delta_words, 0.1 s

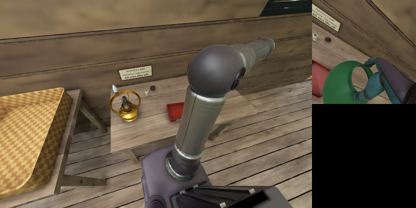R 357 388 510, 0 100 0, -12 0 99, 85, tips 15 -2 124, 24 97 125, 7 97 126, -10 42 56, -22 42 51. Base. Head -17 52. Camera 730, 0 79 62, 100 0 0

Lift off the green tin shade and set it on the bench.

R right 70 down 32 away 5 cw 8 close 15t501529501i499484501m500486500r500499501l500500500 E500500
